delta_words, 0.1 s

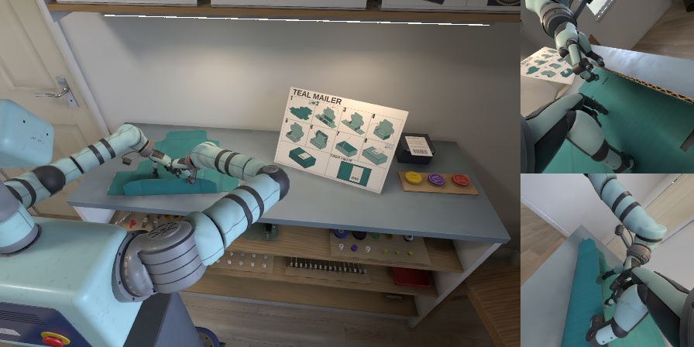R -299 764 744, -18 98 9, -87 -20 45, 33, tips 15 7 91, 13 69 91, 5 37 62. L -366 807 803, 2 100 0, -100 2 9, 52, tips 15 6 103, 14 -80 106, 5 -37 63. Base. Camera 820, -1 71 71, 100 1 0

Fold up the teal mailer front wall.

R right 3 up 10 near 13 tipnear 1 cw 7 close 1t499498497i500500500m500499500 L left 2 down 6 away 1 tipleft 1 close 4t501500500i498505501m500501500 B500500500
